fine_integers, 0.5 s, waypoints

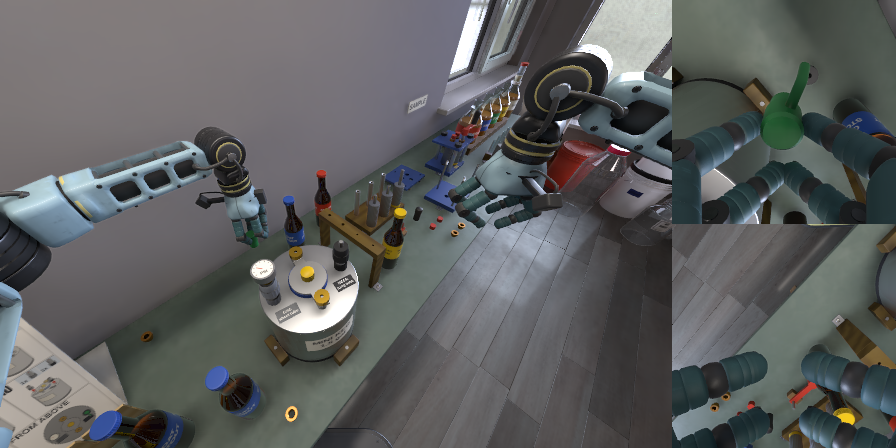R 436 -260 1071, 0 0 -100, 2 100 0, 16, tips 18 -16 109, 19 17 109, -19 16 109, -19 -16 109. L 529 192 942, 0 -6 -100, 99 12 -1, 20, tips 19 17 130, 19 -19 131, -19 -5 131, -19 6 131. Base. Head 0 45. Camera 135 0 1371, 70 0 -71, 0 -100 0
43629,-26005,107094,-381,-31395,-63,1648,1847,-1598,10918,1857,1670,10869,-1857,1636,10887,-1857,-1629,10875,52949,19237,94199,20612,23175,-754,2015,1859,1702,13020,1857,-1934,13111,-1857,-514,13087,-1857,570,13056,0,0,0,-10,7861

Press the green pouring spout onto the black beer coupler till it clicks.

43616,-26019,107101,-382,-31391,-74,1689,1847,-1587,10948,1857,1658,10888,-1857,1645,10878,-1857,-1586,10807,51434,15041,97803,28736,12336,-932,516,1859,795,12715,1857,-230,12509,-1857,1078,12285,-1857,-1012,12261,-11,3,0,-12,7860
